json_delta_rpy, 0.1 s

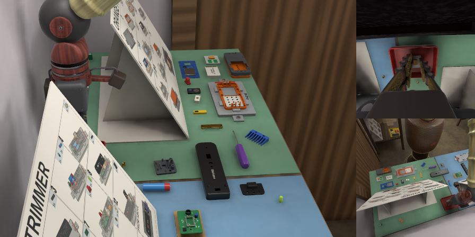R 745 -228 833, -1 0 -100, -22 -97 0, 20. Base. Camera 839 571 1418, -29 -80 -53, -94 33 2

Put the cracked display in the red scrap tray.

{"arm": {"position": {"x": 0.1, "y": -0.2, "z": 13.2}}}
